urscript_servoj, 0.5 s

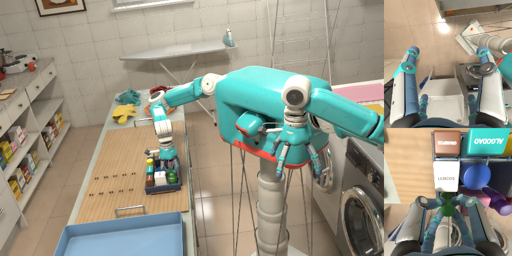R joints 29 67 -40 130 -112 93 54, 320 -310 109, 1 1 -100, -99 -10 -1, 19, tips 0 -16 121, 16 0 121, 0 16 121, -16 0 121. L joints 77 81 -35 120 -62 115 -25, 325 322 422, 0 0 -100, 0 -100 0, 126, tips 0 73 123, 73 0 123, 0 -73 123, -73 0 123. Torso joints 561. Base. Camera 1029 762 996, -55 -69 -47, -73 67 -12
servoj([0.5004, 1.1632, -0.7057, 2.2653, -1.9507, 1.6163, 0.9463]) # right
rq_move(217) # right
set_thumb([0.000, -0.016, 0.121]) # right
set_index([0.016, 0.000, 0.121]) # right
set_middle([0.000, 0.016, 0.121]) # right
set_ring([-0.016, 0.000, 0.121]) # right
servoj([1.3393, 1.4114, -0.6043, 2.0859, -1.0781, 2.0040, -0.4374]) # left
rq_move(0) # left
set_thumb([0.000, 0.073, 0.123]) # left
set_index([0.073, 0.000, 0.123]) # left
set_middle([0.000, -0.073, 0.123]) # left
set_ring([-0.073, 0.000, 0.123]) # left
set_torso([0.561])
set_base([0.000, 0.000, 0.0000])

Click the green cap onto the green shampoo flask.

servoj([0.5020, 1.1648, -0.7058, 2.2672, -1.9396, 1.6201, 0.9495]) # right
rq_move(247) # right
set_thumb([0.000, 0.010, 0.103]) # right
set_index([-0.019, 0.000, 0.093]) # right
set_middle([0.000, -0.021, 0.091]) # right
set_ring([0.020, 0.000, 0.092]) # right
servoj([1.3425, 1.4103, -0.6043, 2.0838, -1.0765, 2.0064, -0.4363]) # left
